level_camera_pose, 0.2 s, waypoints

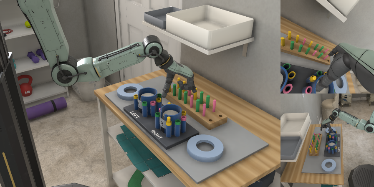R 144 677 1159, 0 100 0, 97 0 24, 82, tips 20 -12 148, 20 125 148, 8 53 89, -14 48 80. Base. Camera 857, -2 51 86, 100 4 0
R536669540500600500597500524082t500500500i500500500m500500500r500500500 B500500500

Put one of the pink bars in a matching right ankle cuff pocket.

R538670540500600500596500527074t500506501i500495501 B501500500
